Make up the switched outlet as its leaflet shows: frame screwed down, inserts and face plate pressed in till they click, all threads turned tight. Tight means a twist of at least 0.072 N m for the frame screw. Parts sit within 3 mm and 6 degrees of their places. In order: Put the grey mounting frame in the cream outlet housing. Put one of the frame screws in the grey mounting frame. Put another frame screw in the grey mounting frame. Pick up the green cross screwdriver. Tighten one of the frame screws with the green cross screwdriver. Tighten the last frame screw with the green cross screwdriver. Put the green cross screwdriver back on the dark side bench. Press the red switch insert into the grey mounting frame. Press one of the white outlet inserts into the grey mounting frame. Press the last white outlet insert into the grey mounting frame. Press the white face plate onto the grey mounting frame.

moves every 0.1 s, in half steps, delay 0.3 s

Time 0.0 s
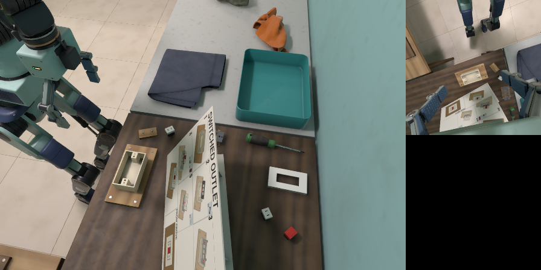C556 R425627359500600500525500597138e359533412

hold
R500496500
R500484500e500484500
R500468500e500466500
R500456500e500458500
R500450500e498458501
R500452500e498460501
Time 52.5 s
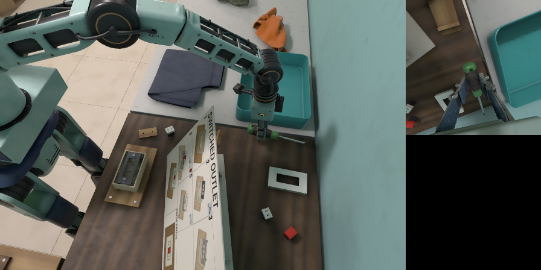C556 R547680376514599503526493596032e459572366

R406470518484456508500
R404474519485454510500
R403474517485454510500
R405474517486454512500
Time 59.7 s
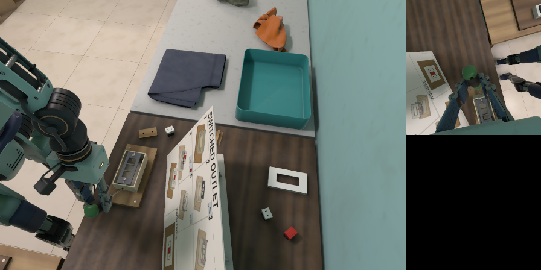C556 R435660308496598479402500518032e389520335

R511480544516500496500
R509484545516502496500
R509488545514502497500
R508492543513500498500
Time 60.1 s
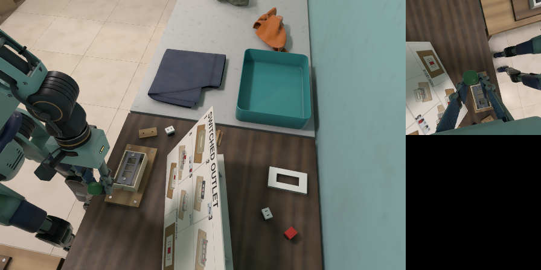C556 R437654319498599490402500518031e383516334

R508494538510500497500
R505498527508500498500
R503498519508500498500
hold
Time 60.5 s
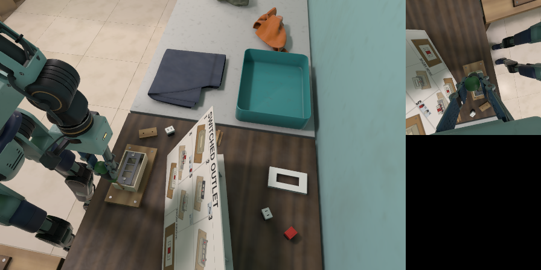C556 R438652327500600497402500518031e381515335

hold
hold
hold
hold
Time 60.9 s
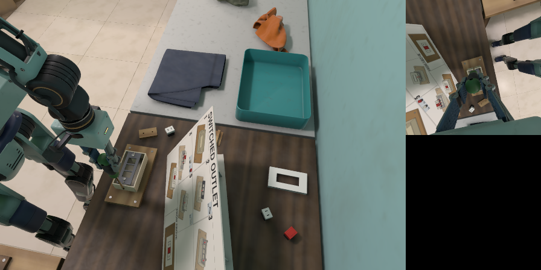C556 R439652330500600499402500518031e381515335

R500490500
R498478501
R497466499504500498500
R497458499503498496500
R497460504501486497500
R499468507500470500500
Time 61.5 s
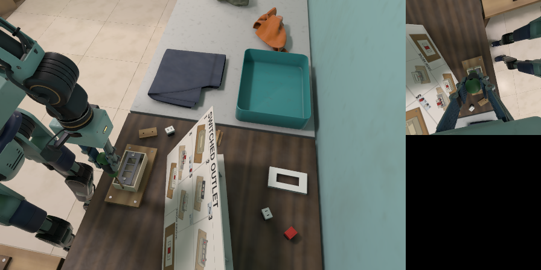C556 R439648329500600499402500518031e378514335

R504482512500444500500
R505494515500422500500
R504500516499414498500
R504502516499416498500
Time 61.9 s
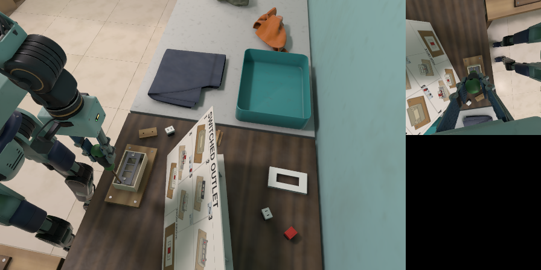C556 R438641331502600500400502502031e372511337

R502504513500430500500
R501508506500444500500
R502508504502462499500
R500508500502478499500
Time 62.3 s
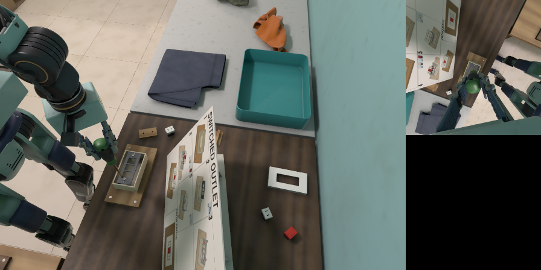C556 R439641334502600501415502448031e372512335

R500504500500490500500
hold
hold
R500500500
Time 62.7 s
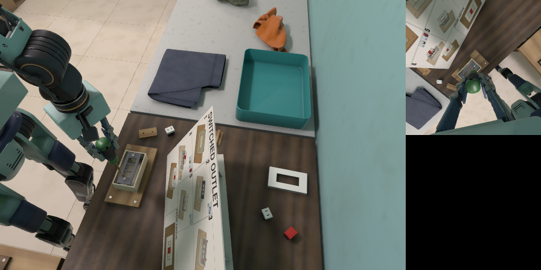C556 R440642335502600503435503424031e373513332

hold
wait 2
R500500500497500499500
R499502498
R499506498
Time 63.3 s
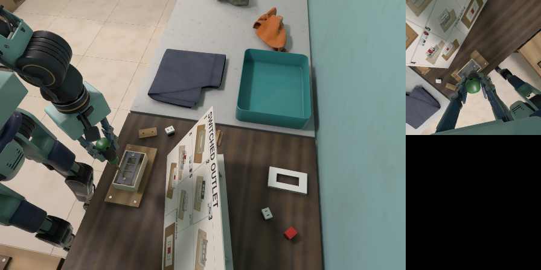C556 R440643335502600502436503423031e374513332

R502510499
R502510499
R500510500
R500508500499500498500
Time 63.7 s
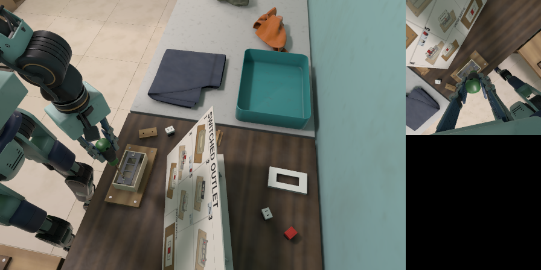C556 R439644335502600501436502423031e374513332

hold
hold
R500508500500548500500
R500508500499596498500
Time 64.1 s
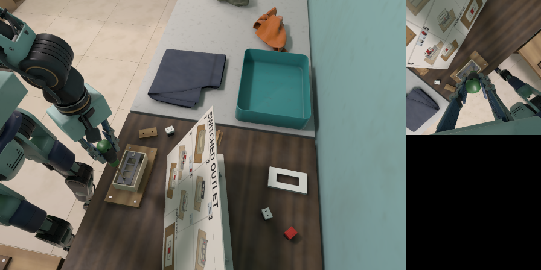C556 R439644335502600501436502423031e375513332

R500508500499612498500
R502508499500616500500
R502508499500614500500
R502508499499616498500
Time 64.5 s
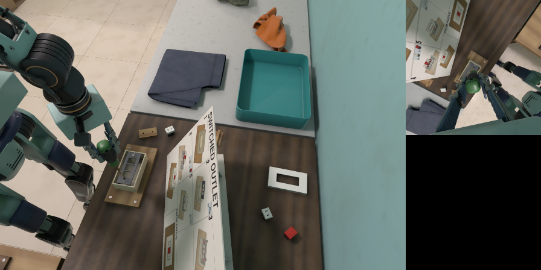C556 R439644335502600500414502450031e375513334

R500508500499614498500
R502508499499616498500
R502508499499616498500
R502508499501614497500
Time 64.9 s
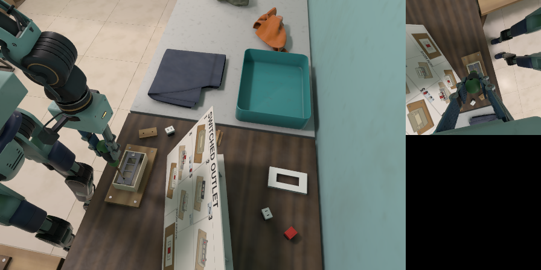C556 R440644335501600499406501533031e377512340

R501508497501614497500
R502508499499614498500
R502508499499614498500
R502508499499616498500
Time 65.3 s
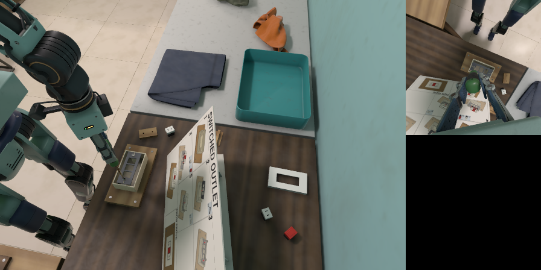C556 R440644335500600498476501597031e379513345

R501508497499616498500
R501508497499616498500
R501508497499614498500
R502508499499614498500
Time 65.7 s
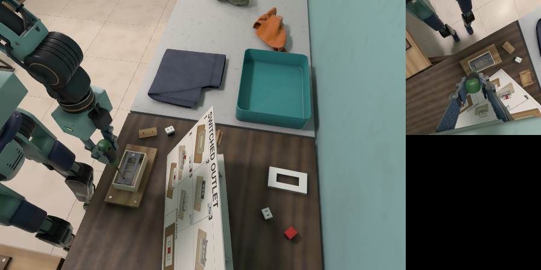C556 R440644335498600499558502581031e380513349

R500508500499614498500
R500508500499614498500
R500508500499616498500
R500508500499614498500
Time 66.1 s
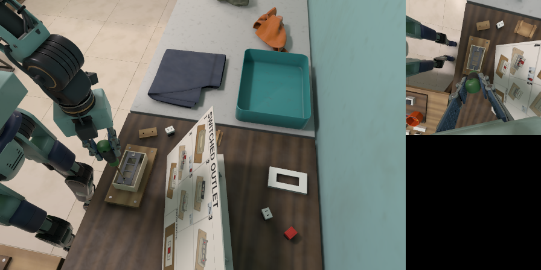C556 R440645334498600501598502519031e381513351

R500508500500616500500
R500508500500616500500
R500508500500616500500
R500508500499614498500
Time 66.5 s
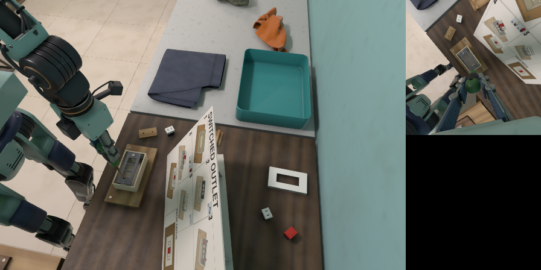C556 R439645334500600502572502430031e381514357

R501508502500614500500
R501508502500606500500e514514554
R501508502499564498500e511514548
R501508502497524499500
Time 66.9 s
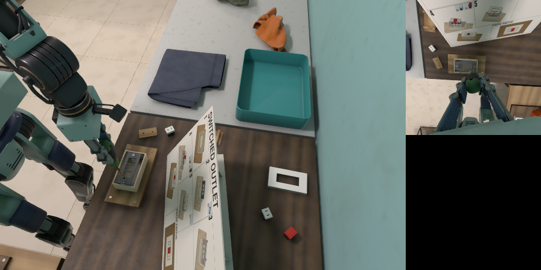C556 R439645334501600502492502400031e382514362

hold
hold
hold
hold
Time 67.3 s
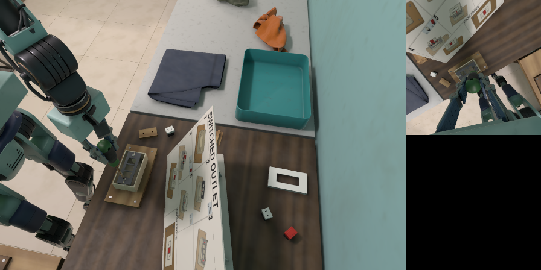C556 R439645335502600501454501411031e383516369

R500498500
R500488500499492498500e493498508
R502486499500450500500e493496499
R500494500500406500500e495494478
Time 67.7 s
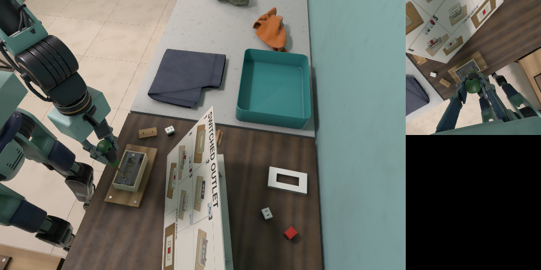C556 R439645335501600501454502411031e383516369

R501500497500386500500
R500498500500384500500
R500498500500386500500
R500500500500384500500
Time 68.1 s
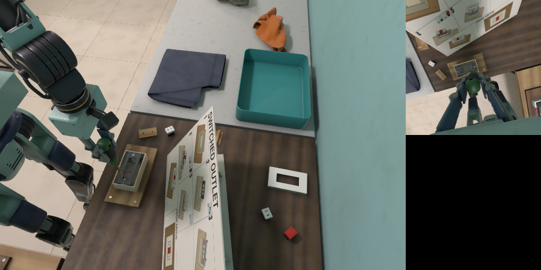C556 R440643334501600501501501400031e382515365

R502500499500382500500
R502500499499384498500
R500500500499386498500
R500498500500384500500
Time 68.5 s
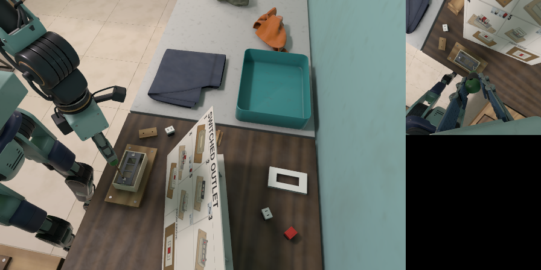C556 R440643334499600501579501438031e381513359

R501498502500382500500
R501500502498382501500
R500500500498382501500
R500500500500384500500
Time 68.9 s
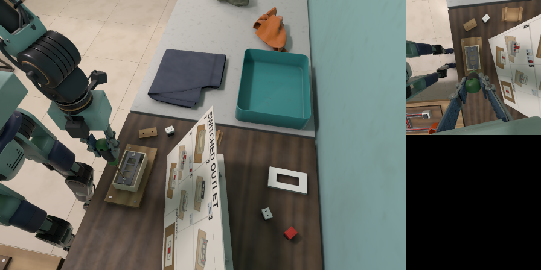C556 R440643334499600501598501521031e380513355

R500500500500384500500
R498500501498382501500
R498500501498382501500
R500500500500384500500
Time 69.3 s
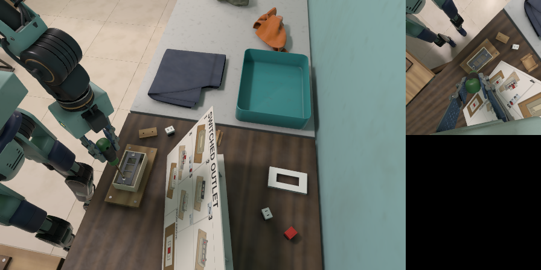C556 R440643334499600499553501585031e379512352

R500500500500382500500
R500500500500386500500
R500500500498384501500
R498500501498382501500
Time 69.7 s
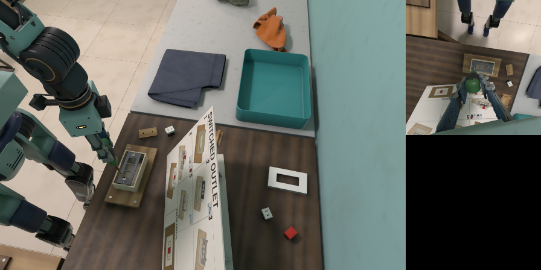C556 R440643334501600498456502590031e377512347

R498500501500384500500
R498498501500384500500
R499500498500382500500
R500500500500382500500
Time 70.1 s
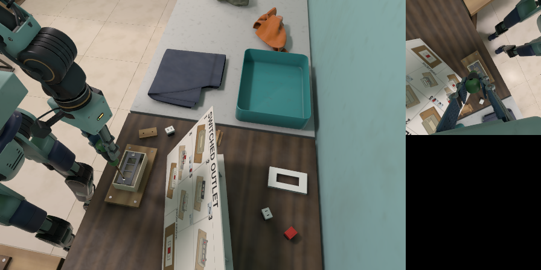C556 R440643335502600498406502533031e376512344

R500500500500384500500
R500500500499392498500
R499502498499432498500
R500504500500476500500
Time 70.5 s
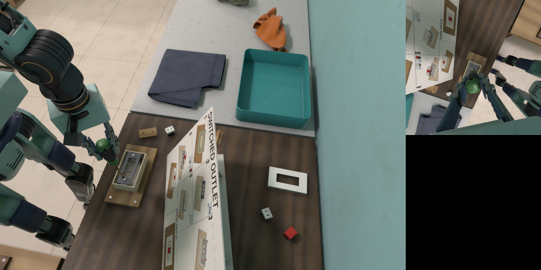C556 R440643335502600500415502447031e375512340

R500506500
R500508500
R500510500500500500500
R502508499
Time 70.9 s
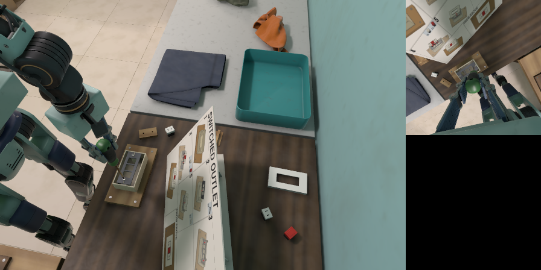C556 R439643335502600501453502412031e375512337

R502508499
hold
hold
R500508500499550498500
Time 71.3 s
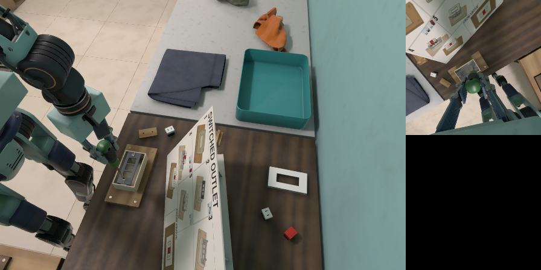C556 R439645334502600501454502411031e376513336

R500506500499600498500
R501506502500616500500
R503506501500618500500
R502506499500620500500
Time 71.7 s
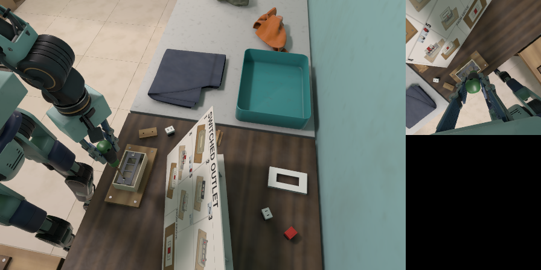C556 R439645335502600501425502434031e376512338

R502506499501622497500
R502506499501620497500
R503506501499618498500
R503506501500618500500
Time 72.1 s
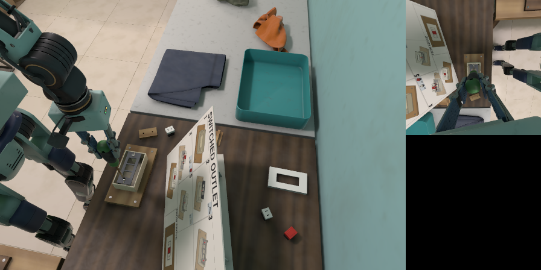C556 R440645335501600499400502506031e377512342

R502506499501618497500
R502506499501620497500
R502506499499618498500
R502506499499618498500
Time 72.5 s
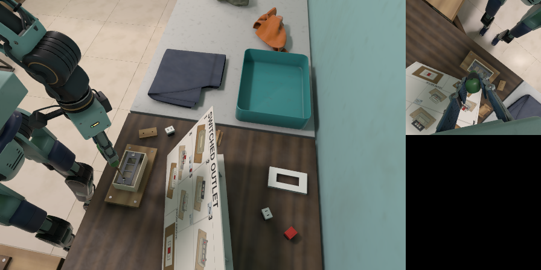C556 R440645335500600498452501588031e379512347

R501506497501620497500
R501506497501620497500
R502506499499618498500e512506528
R503506501500618500500
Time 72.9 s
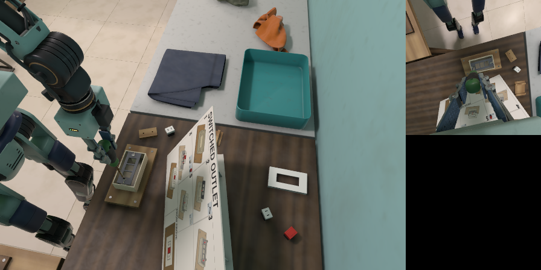C556 R440645335499600499528502596031e380513350

R502506499499620498500
R500506500499620498500
R500506500499620498500
R502506499500618500500
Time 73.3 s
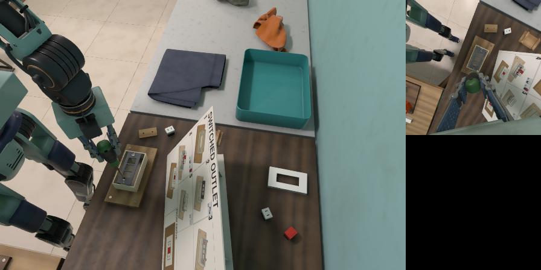C556 R440645334498600501596502527031e382514356

R502506499500618500500
R500506500499618498500
R498506501499620498500
R500506500499618498500
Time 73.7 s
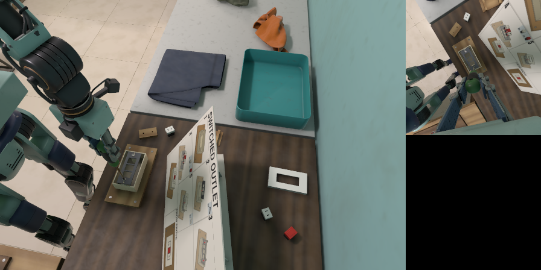C556 R440645334499600502587502452031e383514360

R503506501500618500500
R503506501500620500500
R501506502500612500500e513520556
R501506502499570498500
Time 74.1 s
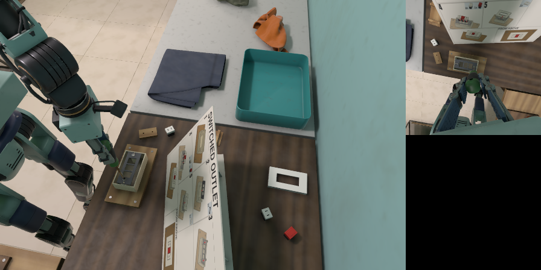C556 R439645334501600502517502401031e383515366

hold
hold
R502506499500502500500
hold
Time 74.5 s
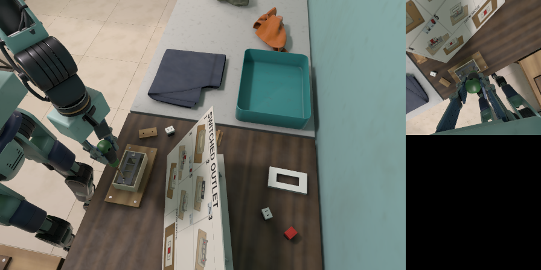C556 R439645335502600501454502411031e385519375

hold
R500498500
R500490500499492498500e492500511
R500488500499450498500e492496502
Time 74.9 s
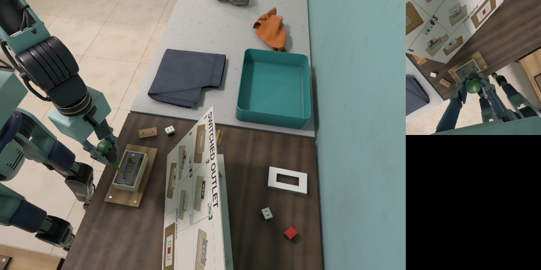C556 R439645334501600501454502411031e386519375

R500492500500406500500
R501496497500388500500
R501500497500384500500e489484452
R500500500500384500500
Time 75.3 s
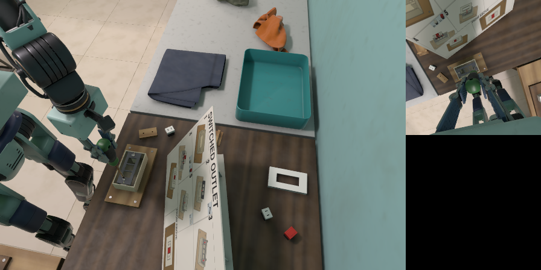C556 R439643335502600501489502401031e384517374

R500498500500384500500
R502498499499384498500
R502500499499386498500
R501500502498384501500
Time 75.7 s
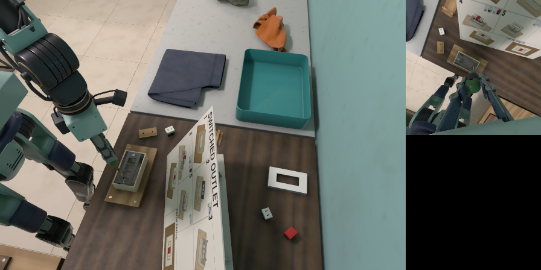C556 R439643334500600502563502422031e383515366

R501498502498384501500
R500500500500384500500
R500500500500384500500
R500500500500384500500
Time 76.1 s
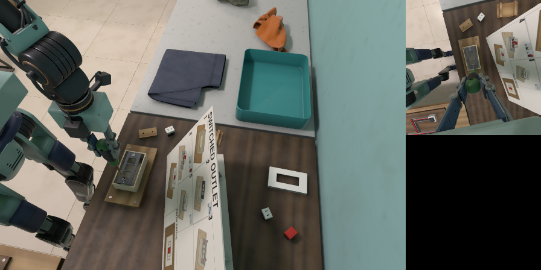C556 R440643334499600500599501511031e381514359

R498500501500384500500
R500500500498382501500
R500498500498384501500
R501498502500384500500
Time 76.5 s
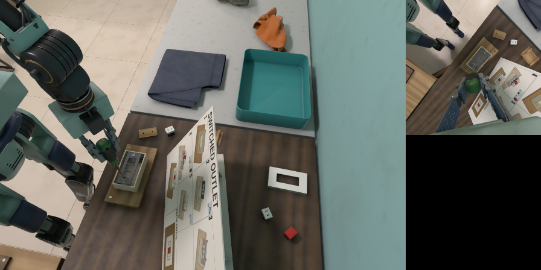C556 R440643334499600499562501578031e380513356

R499500503500384500500
R500500500500382500500
R500500500500384500500
R498500501500384500500
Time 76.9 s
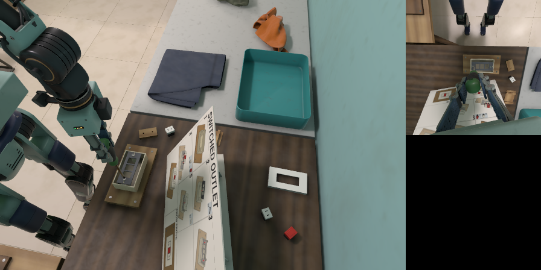C556 R440643335500600498477502597031e378512351

R497500499498384501500
R497500499497382499500
R500500500500382500500
R500498500500382500500
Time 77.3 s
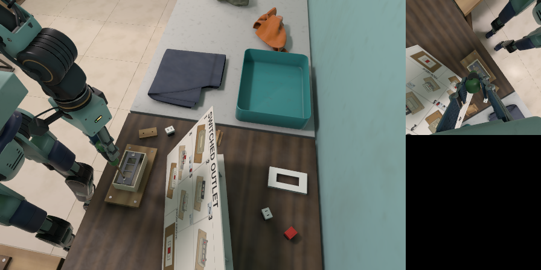C556 R440643335501600499406502534031e376512346

R502498499500384500500
R500500500500384500500e498500487
R500500500500390500500
R498502501499430498500
